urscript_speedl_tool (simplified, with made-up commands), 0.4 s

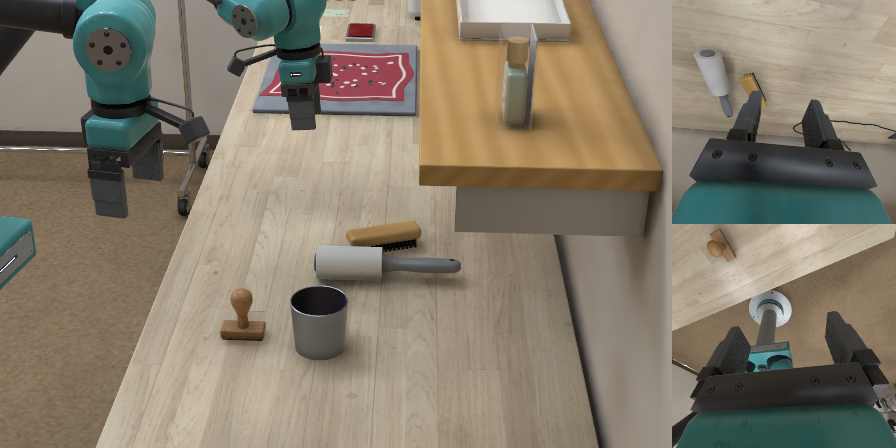R -254 599 1220, 0 100 0, -27 0 -96, 94. L -53 690 1666, 9 100 -1, 12 0 99, 52. Camera 892, 0 47 88, 100 1 0

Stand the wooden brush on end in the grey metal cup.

right: speedl(in_tool([0.000, 0.000, 0.000, 0.00, 0.00, 0.00]), a=5)
right: rq_move(0)
left: speedl(in_tool([-0.133, -0.138, 0.136, -0.07, -0.31, -0.45]), a=5)
left: rq_move(114)
